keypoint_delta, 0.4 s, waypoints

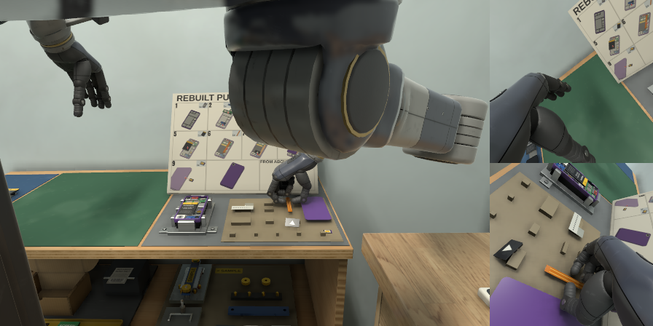R 98 357 744, 1 100 0, -99 1 13, 5, tips 17 33 106, 18 61 108, 6 44 74, -10 40 66, -21 39 60. L -328 91 699, 0 100 0, -5 0 -100, 96, tips 15 12 123, 21 -106 124, 4 -106 125, -13 -107 122, -28 -104 102. Base. Camera 362, -1 31 95, 100 3 0

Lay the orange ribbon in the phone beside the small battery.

R501503500493500501502499500t500502500i500498500m500500500r500500500l500500500 L500500500500500500500500500 B500500500
